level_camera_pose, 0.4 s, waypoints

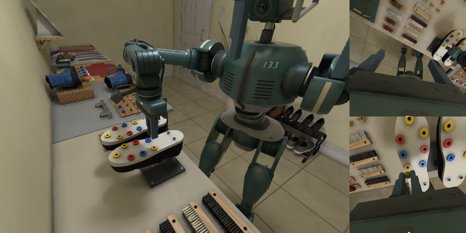R -65 311 418, 1 100 0, -52 1 85, 15. L 136 46 225, 0 100 0, -74 0 68, 110. Base. Camera 527, 0 52 86, 100 -1 0
R484578355501600500448501585015 L534512306500600500426500568110 B500500500

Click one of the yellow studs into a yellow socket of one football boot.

R484580355501600499448501585000
